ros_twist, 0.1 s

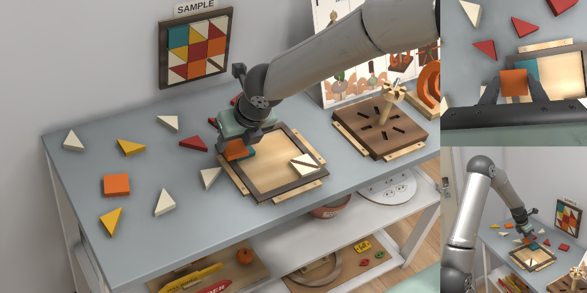R 544 213 60, 35 -3 -94, -9 -100 0, 49. Camera -87 681 823, 58 -40 -70, -50 -86 8

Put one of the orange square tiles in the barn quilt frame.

twist: {linear: {x: -0.057, y: -0.199, z: -0.001}, angular: {x: 0.02, y: -0.01, z: 0.12}}
gripper: {position: 0.043}
